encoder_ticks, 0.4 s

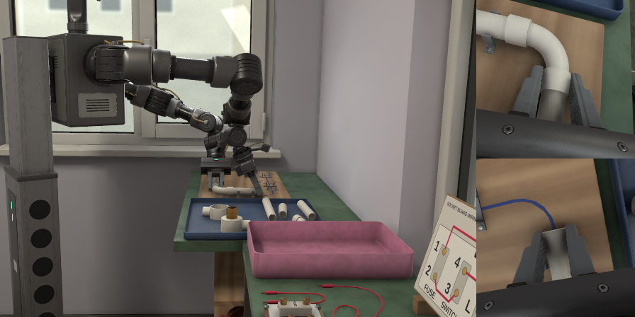R joints 89 27 -124 97 -61 -29 13, 571 -287 31, 36 -22 -91, -54 -84 0, 23. L joints 69 -9 -99 47 -51 33 -152, 471 -164 30, -40 -63 -66, -85 53 0, 29. Torso joints 747. Base. Camera -470 -1662 437, 56 81 -17, 82 -57 2
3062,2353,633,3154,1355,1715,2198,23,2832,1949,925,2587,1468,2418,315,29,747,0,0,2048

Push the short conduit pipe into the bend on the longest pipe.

3063,2353,635,3151,1353,1718,2202,35,2833,1949,922,2587,1465,2419,314,0,747,0,0,2048
